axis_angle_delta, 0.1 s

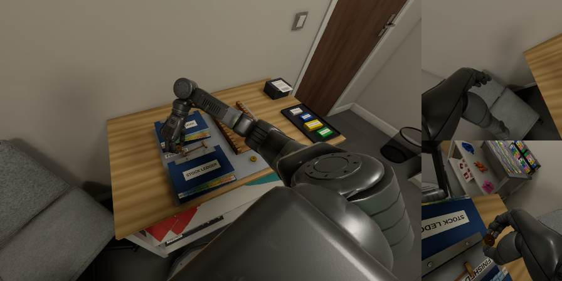R 450 -199 137, 1 1 -100, -36 93 1, 19, tips 15 30 124, 23 65 125, 6 64 124, -10 42 56, -22 42 51. L 525 173 441, 0 0 -100, -100 0 0, 96, tips 15 12 123, 21 -106 124, 4 -106 125, -13 -107 122, -28 -104 102. Base. Head -38 50. Camera 54 -48 662, 50 -40 -77, -62 -79 0

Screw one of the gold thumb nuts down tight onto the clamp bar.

right position: -2.1 -1.4 -0.3; rotation: -0.08 0.08 0.99 4.5; gripper: 0.4; thumb: 0.3 2.3 -0.8; index: -0.2 -1.3 -0.4; middle: -0.1 -1.0 -0.4; ring: 0.0 0.0 0.0; little: 0.0 0.0 0.0
left position: 0.0 0.0 0.0
base: 0.0 0.0 0.0
